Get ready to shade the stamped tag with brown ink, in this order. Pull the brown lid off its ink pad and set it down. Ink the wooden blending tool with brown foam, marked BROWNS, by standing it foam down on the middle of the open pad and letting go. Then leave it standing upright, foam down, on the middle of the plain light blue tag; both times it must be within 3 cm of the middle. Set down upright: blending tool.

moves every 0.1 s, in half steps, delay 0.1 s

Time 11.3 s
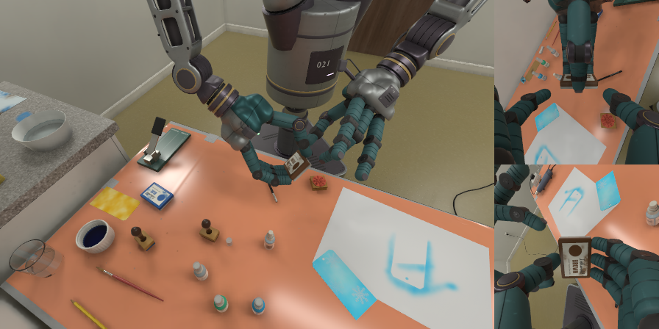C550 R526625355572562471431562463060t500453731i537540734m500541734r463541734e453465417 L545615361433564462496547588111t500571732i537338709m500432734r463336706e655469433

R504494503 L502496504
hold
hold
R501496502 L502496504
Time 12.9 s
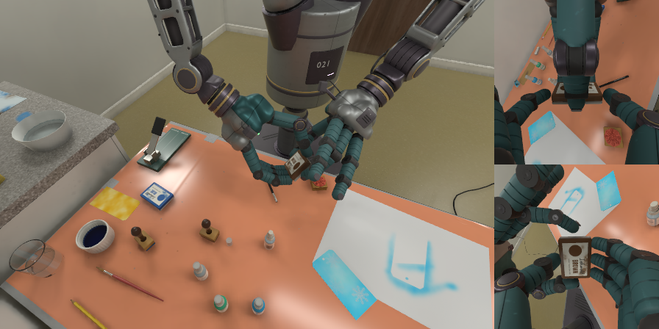C550 R527625355572562471431562463060t500453731i537540734m500541734r463541734e453465417 L534625356433564463496547588111t500571732i537338709m500432734r463336706e644477425

hold
hold
Lt500495500i500498498m500505500
L501496502
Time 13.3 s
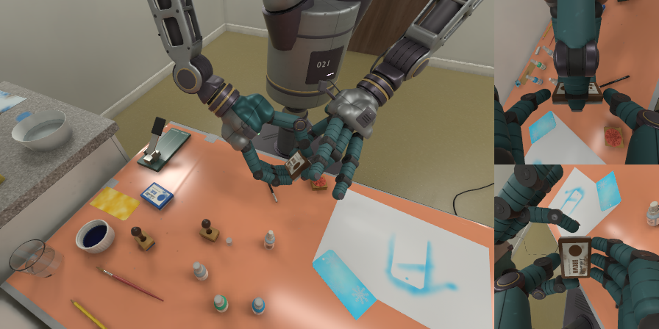C550 R527625355572562471431562463060t500453731i537540734m500541734r463541734e453465417 L534625356433564462496547588109t500570732i537338709m500433734r463336706e644477425

Lt500495500m500505500
Lt500495500m500505500
Lt500495500m500505500
Lt500495500m500505500
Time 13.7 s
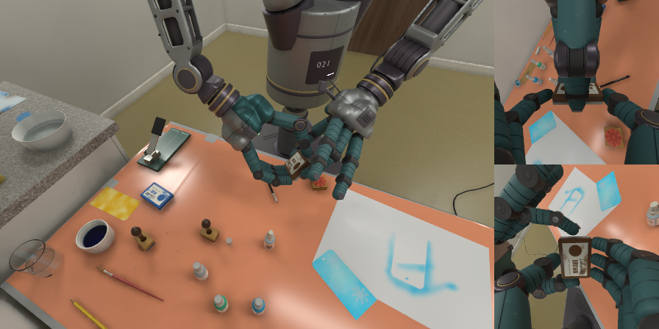C550 R527625355572562471431562463060t500453731i537540734m500541734r463541734e453465417 L534625355433564462495547588097t500565732i537339710m500439734r463336706e644477425

Lt500501500m500505500
Lt500501500m500505500
Lt500495499m500507499r500501501
Lt500483498i500501501m500522496r500508507
Lt500472495i500506505m500536491r500510508
Lt500470495i500510508m500541490r500510508
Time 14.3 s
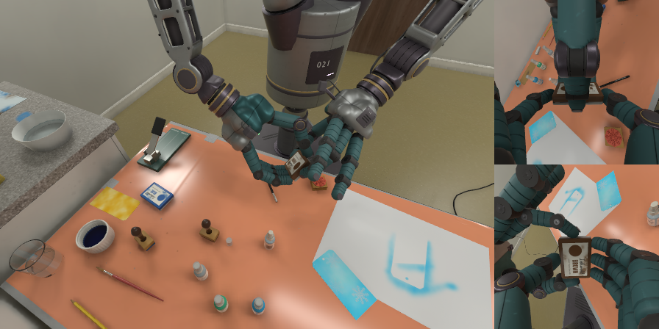C550 R527625355573562471431563463060t500453731i537540734m500541734r463541734e453465417 L534625355433564462495547588090t500562732i537342712m500444734r463342712e644477425

Lt500469494i500512509m500543489r500510508
Li500510508r500510507
Lt500470494i500510507r500511507
Li500509506r500511507
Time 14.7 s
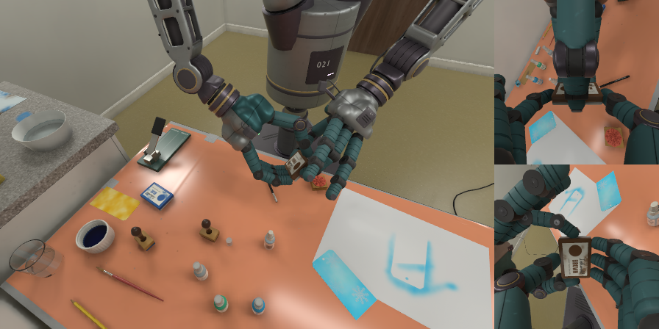C550 R527625355573562471431563463060t500453731i537540734m500541734r463541734e453465417 L534625355433564462495547588089t500561732i537354721m500444734r463353720e644477425

Lr500511506
R500496504 Li500504502r500511506
R494492505 Li500503501r500511506
R488486508 Li500503502r500510505
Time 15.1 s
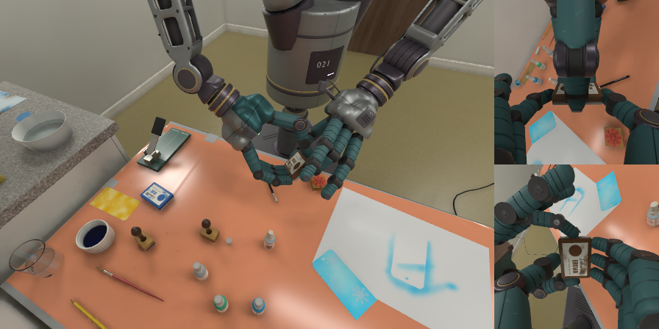C550 R527624355573562471431563463060t500453731i537540734m500541734r463541734e453465417 L534625356433564462496547588089t500561731i537363727m500444734r463369729e644477425

R482482509 Li500505503
R479478511
R467470515r500486496 Li500502500
R455462521499500503500 Li500501500
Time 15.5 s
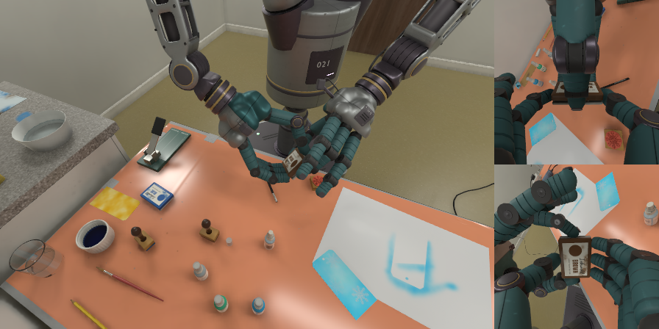C550 R523621356572563471431562463060t500453731i537540734m500541734r463542734e453462420 L534625355433564462496547588089t500561731i537368729m500444734r463375732e644477425

R441462526505498513500 L500498504501500502500i500502501
R428468530510498524500 Li500505502
R415488532513496534500
R414514535515496537500
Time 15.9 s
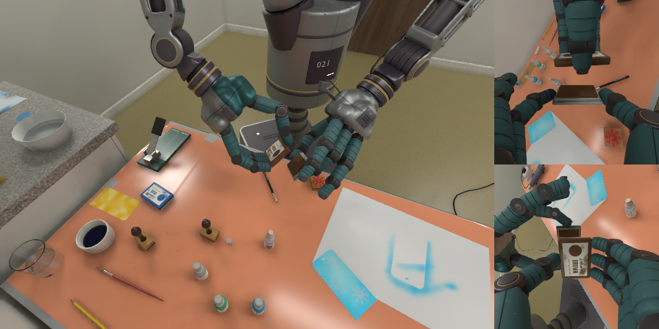C550 R508617362563574474423553465060t500453731i537540734m500541734r463541734e458449428 L534625356433564463495547588089t500561731i537372731m500444734r463375732e645478425

R418538533514496540500 L501496502i500504501
R423550530515496542500
R430560529515496542500
R433566528517496543500
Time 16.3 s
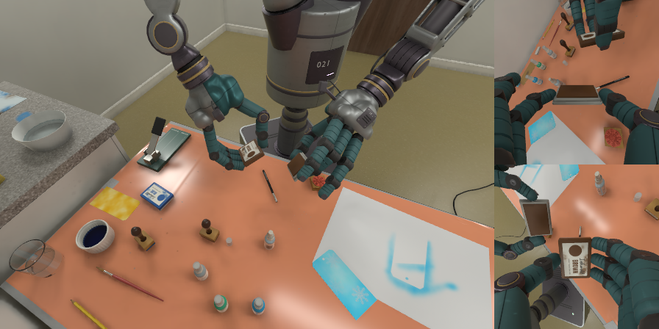C550 R492627368542589483412535468060t500453731i537540734m500541734r463541734e465446426 L534625355433564463495547588089t500561731i537376732m500444734r463375732e645478425

R439574527517496543500
R446578521516496544500
R452584520514496545500
R460586518514496545500
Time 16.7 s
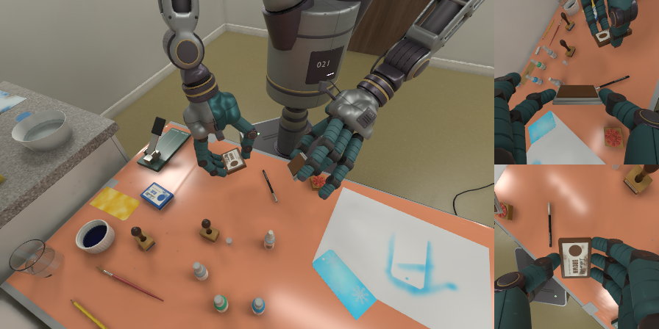C550 R479644373517598493406514468060t500453731i537540734m500541734r463541734e478452412 L534625355433564463495547588089t500561731i537376732m500444734r463375732e645478425

R475586513512496537500
R488580506507498528500
R493560504
R499536503
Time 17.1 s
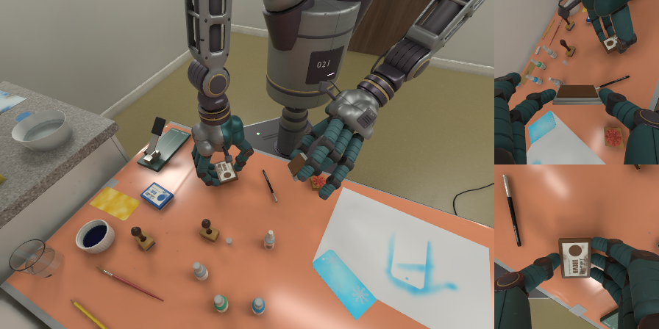C550 R475661375499600500405499468060t500453731i537540734m500541734r463541734e493465397 L534625355433564463495547588089t500561731i537376732m500444734r463375732e644478425

R499512503
L500496504
R503496501
hold
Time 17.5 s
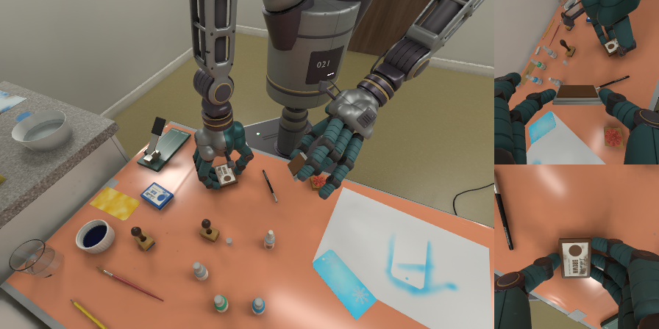C550 R475663375498600499405498468060t500453731i537540734m500541734r463541734e492467396 L535625356433564463495547588089t500561731i537376732m500444734r463375732e644478425

L501496502
hold
hold
R499496503
hold
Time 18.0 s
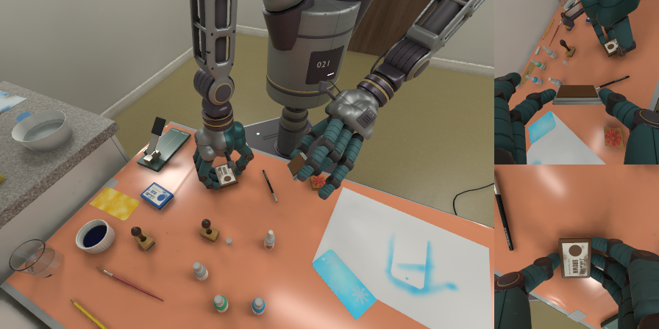C550 R475663375498600499405498468060t500453731i537540734m500541734r463541734e492467396 L534625355433564463495547588089t500561731i537376732m500444734r463375732e645478425

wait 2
Rt500520495i500489497m500488497r500489497
Rt500507498i500496499m500496499r500496499
Rt500499500i500501500m500501500r500501500
Rt500499500i500501500m500501500r500501500
Rt500499500i500502500m500502500r500502500
Rt500498500i500502500m500502500r500502500
Rt500495500i500508500m500507500r500507500
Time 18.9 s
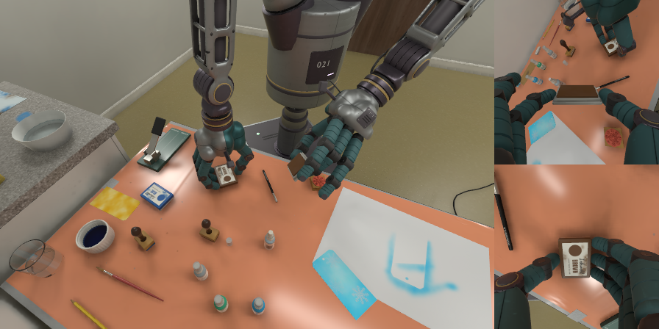C550 R474663375498600499405498468065t500450731i537543734m500543735r463544734e492467396 L534625355433564463495547588089t500561731i537376732m500444734r463375732e645478425

Rt500492500i500509500m500509500r500508500
Rt500494500
Rt500498500
R501494502
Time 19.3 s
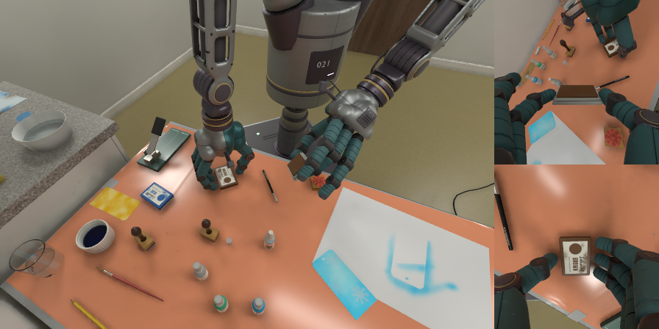C550 R474663375498600499405498468079t500444731i537551735m500552735r463551734e492467396 L534625355433564463495547588089t500561731i537376732m500444734r463375732e645478425

R501476502
R503452501499500498500
R509426500496500488500
R516412501493502477500
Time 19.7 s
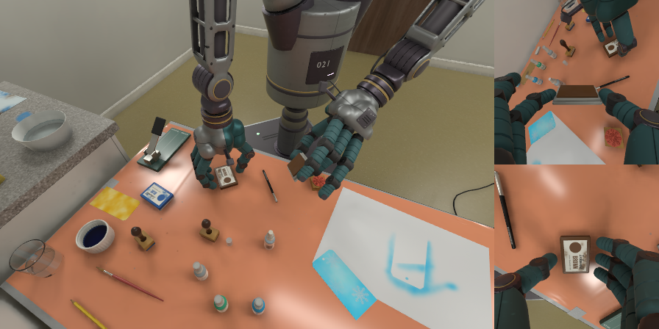C550 R475657374499600498405499468080t500444731i537552735m500552735r463552734e491460401 L534625355433564463495547588089t500561731i537376732m500444734r463375732e645478425

R524410494490502467500
R533414490488502463500e408454579 L499496503
R542420485489502461500
R550424483489502461500
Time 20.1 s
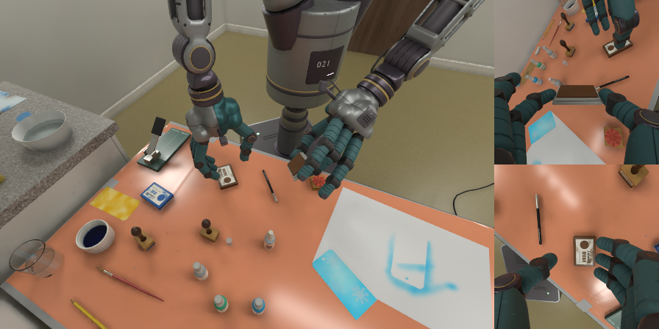C550 R481640372519598491407516468080t500444731i537552735m500552735r463552734e475448417 L534625355433564463495547588089t500561731i537376732m500444734r463375732e645478425

R553428482486502460500 L502496504
R557432480486504460500
R561436478486504460500 L502496504
R564440476486504460500
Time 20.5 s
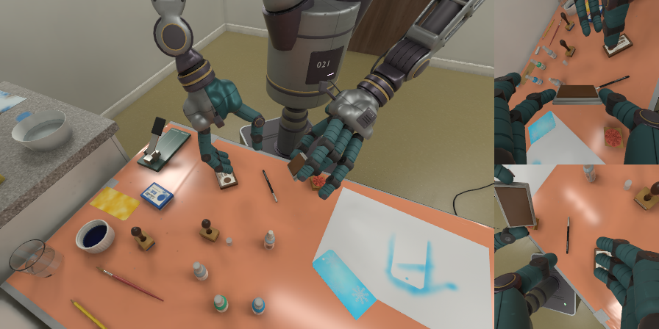C550 R492626368542589483412536467080t500444731i537552735m500552735r463552734e464446427 L534625356433564463495547588089t500561731i537376732m500444734r463375732e645478425

R570448475485502458500
R574458473485502458500
R579476471484502461500
R580492472487504466500
